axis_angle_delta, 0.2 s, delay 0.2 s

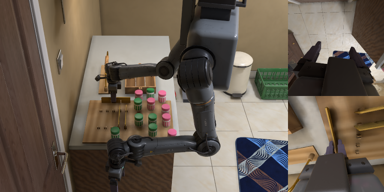R 515 -302 894, 1 0 -100, -21 98 0, 15. L 310 344 972, 0 0 -100, 0 -100 0, 94. Base. Camera -6 1328 2253, 16 -77 -62, -98 -21 1

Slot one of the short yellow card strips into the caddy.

right position: 0.0 -0.1 0.5; rotation: -0.43 0.89 -0.11 0.4
left position: 0.0 0.0 0.0
base: 0.0 0.0 0.0
